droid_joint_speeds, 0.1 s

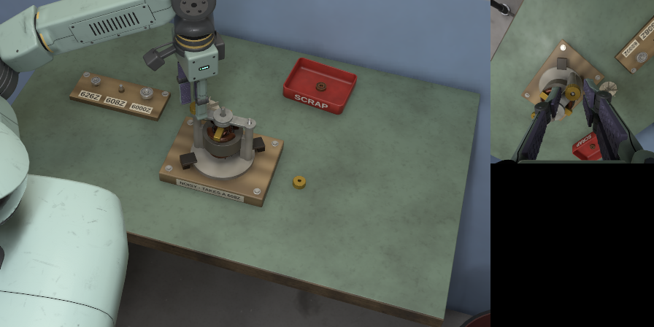R joints -26 105 68 101 71 107 162, 639 -206 158, 0 0 -100, 89 46 0, 34. Torso joints 611. Base. Camera -308 -344 1166, 63 3 -78, 8 -100 3

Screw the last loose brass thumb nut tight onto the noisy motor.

[-0.12, 0.13, -0.17, 0.14, 0.00, -0.07, -0.31, 0.67, 0.001, 0.000, 0.000, 0.00]
